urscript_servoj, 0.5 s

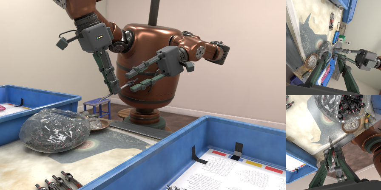R joints -43 127 42 75 145 -80 89, 566 -546 174, 2 38 -92, -100 7 0, 12. L joints 93 2 -62 70 92 -32 71, 570 -470 186, -6 -93 -37, -3 -37 93, 36. Torso joints 235. Camera 1136 -856 289, -79 58 -21, 59 81 1
servoj([-0.7557, 2.2139, 0.7269, 1.3112, 2.5248, -1.3970, 1.5450]) # right
rq_move(233) # right
servoj([1.6300, 0.0282, -1.0862, 1.2242, 1.6085, -0.5518, 1.2375]) # left
rq_move(189) # left
set_torso([0.235])

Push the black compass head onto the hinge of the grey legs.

servoj([-0.7560, 2.2118, 0.7274, 1.3208, 2.5190, -1.3918, 1.5319]) # right
rq_move(255) # right
servoj([1.6248, 0.1395, -1.0376, 1.2831, 1.6944, -0.6178, 1.1734]) # left
